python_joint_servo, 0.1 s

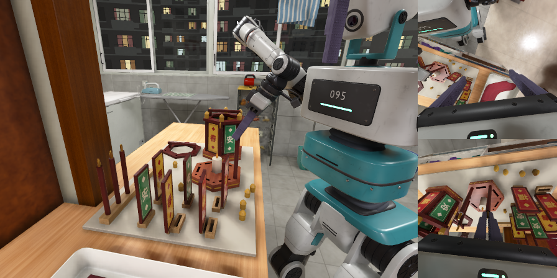R joints 138 28 -114 137 -78 86 -40, 346 -187 208, 37 -35 -86, 68 73 0, 6. L joints 160 36 -116 90 -35 110 -129, 330 200 455, 0 0 -100, 0 100 0, 128. Torso joints 365. Base. Camera 645 440 442, -28 -90 -34, -95 30 1
right.servo_j([2.415, 0.490, -1.984, 2.395, -1.360, 1.509, -0.690])
right.gripper.move(0.006)
left.servo_j([2.799, 0.620, -2.028, 1.564, -0.618, 1.925, -2.255])
left.gripper.move(0.128)
torso.move(0.365)
base.move(0.000, 0.000, 0.000)

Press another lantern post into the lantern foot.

right.servo_j([2.413, 0.487, -1.983, 2.393, -1.359, 1.509, -0.688])
right.gripper.move(0.031)
left.servo_j([2.799, 0.622, -2.029, 1.565, -0.619, 1.924, -2.255])
